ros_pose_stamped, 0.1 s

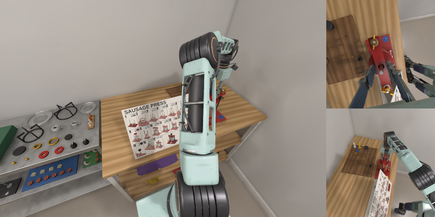R 467 -413 231, -1 -2 -100, -100 -7 1, 40. Base. Camera -4 106 710, 67 -25 -70, -36 -93 0
pose: {position: {x: 0.4665, y: -0.4127, z: 0.2313}, orientation: {x: 0.731, y: -0.682, z: 0.004, w: 0.012}}
gripper: {position: 0.0398}
base: {forward: 0.0000, left: 0.0000, turn_left: 0.000}

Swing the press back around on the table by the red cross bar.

pose: {position: {x: 0.4655, y: -0.4103, z: 0.2276}, orientation: {x: 0.732, y: -0.681, z: 0.000, w: 0.007}}
gripper: {position: 0.0456}
base: {forward: 0.0000, left: -0.0001, turn_left: 0.000}
